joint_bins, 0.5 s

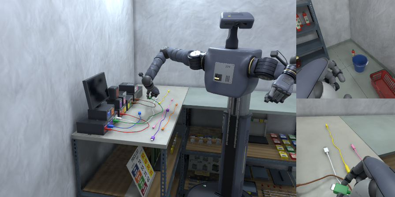R joints 70 105 -104 119 -108 105 36, 142 -583 79, -9 -49 -87, -99 14 2, 7, tips 15 30 124, 16 59 126, 7 45 62, -10 42 56, -22 42 51. L joints 120 107 -96 133 -91 68 -121, 399 359 309, 17 -47 -86, -94 -34 0, 15, tips 17 -26 106, 17 -68 108, 7 -44 74, -10 -40 66, -21 -39 60. Torso joints 767. Base. Camera 1485 765 636, -67 -68 -29, -71 70 0

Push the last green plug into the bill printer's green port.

118 106 137 134 86 126 90 0 128 128 128 128 128 128 128 128 128 128 128 128 128 128 128 128 128 128 128 128 128 128 40 128 128 128 128 128 128 128 128 128 128 128 128 128 128 128 128 128 128 128
